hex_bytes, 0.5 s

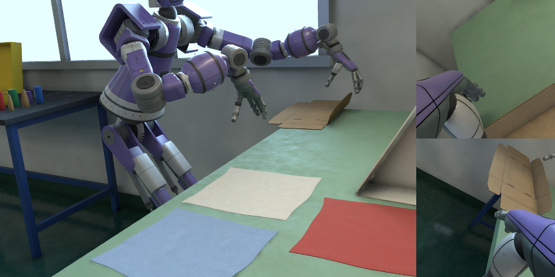R 93 351 1493, -17 97 -17, 64 24 73, 96, tips 15 -6 124, 25 140 101, 4 151 104, -12 129 110. L 504 322 1777, -18 98 10, -87 -21 45, 96, tips 16 12 123, 21 -106 124, 4 -106 125, -12 -106 121. Base. Camera 1228, -2 27 96, 100 8 0

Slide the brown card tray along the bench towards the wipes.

8008008008008008000008008008008008008008008008008008008008167E888B8008008004A27F46F980F7FE8E280F8008DA8028008F2803800800800
